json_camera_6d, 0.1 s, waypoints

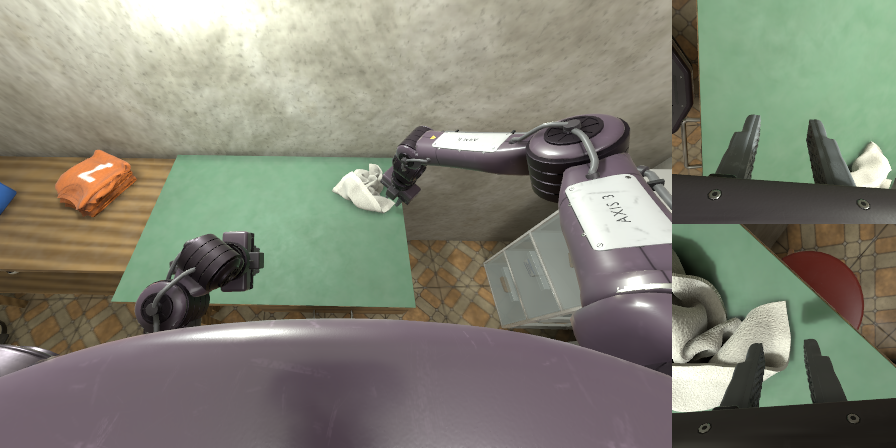R 193 -84 838, 2 32 95, 70 67 -24, 32. L -191 85 583, -1 13 99, -2 -99 13, 38. Base. Head 0 60. Camera 760, 0 -50 -87
{"right": {"position": [0.193, -0.084, 0.838], "rotation": [0.713, -0.668, 0.214, 0.701, 0.671, -0.241], "gripper": 0.032}, "left": {"position": [-0.191, 0.085, 0.583], "rotation": [-1.000, 0.020, -0.015, -0.022, -0.991, 0.133], "gripper": 0.038}, "base": [0.000, 0.000, 0.000], "head": [-0.001, 1.048]}

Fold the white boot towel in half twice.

{"right": {"position": [0.194, -0.090, 0.855], "rotation": [0.681, -0.697, 0.224, 0.732, 0.641, -0.232], "gripper": 0.032}, "left": {"position": [-0.191, 0.085, 0.583], "rotation": [-1.000, 0.020, -0.014, -0.022, -0.989, 0.144], "gripper": 0.038}, "base": [0.000, 0.000, 0.000], "head": [0.015, 1.042]}
